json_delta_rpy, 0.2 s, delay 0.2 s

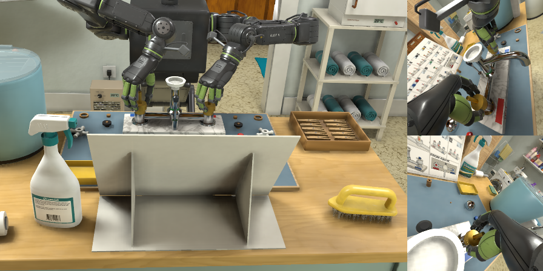R 493 -95 99, 1 0 -100, 66 -75 1, 34, tips 15 22 125, 24 70 126, 6 72 126, -10 40 66, -22 39 59. L 493 107 99, 1 -1 -100, -66 75 -1, 34, tips 15 -21 125, 24 -71 126, 6 -70 126, -10 -40 66, -21 -39 60. Base. Camera 1774 -72 744, -86 11 -50, 9 99 7

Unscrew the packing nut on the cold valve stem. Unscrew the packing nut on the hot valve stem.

{"right": {"position": {"x": -0.1, "y": -0.7, "z": -0.4}, "rotation": {"roll": 0.0, "pitch": -0.5, "yaw": 18.2}, "grip": 0.17, "thumb": {"thumb_x": 0.8, "thumb_y": 8.7, "thumb_z": -4.3}, "index": {"index_x": -1.3, "index_y": -5.3, "index_z": -1.4}, "middle": {"middle_x": -1.0, "middle_y": -5.2, "middle_z": -1.9}, "ring": {"ring_x": 0.0, "ring_y": -1.0, "ring_z": -1.0}, "little": {"little_x": 1.0, "little_y": 0.0, "little_z": -1.0}}, "left": {"position": {"x": -0.1, "y": -0.3, "z": -0.3}, "rotation": {"roll": 0.3, "pitch": -0.2, "yaw": 18.4}, "grip": 0.16, "thumb": {"thumb_x": 2.5, "thumb_y": -21.3, "thumb_z": -10.6}, "index": {"index_x": -2.3, "index_y": 11.7, "index_z": -4.4}, "middle": {"middle_x": -1.0, "middle_y": 11.6, "middle_z": -5.1}, "ring": {"ring_x": 0.0, "ring_y": 0.0, "ring_z": -2.0}, "little": {"little_x": 1.0, "little_y": 0.0, "little_z": -2.0}}}
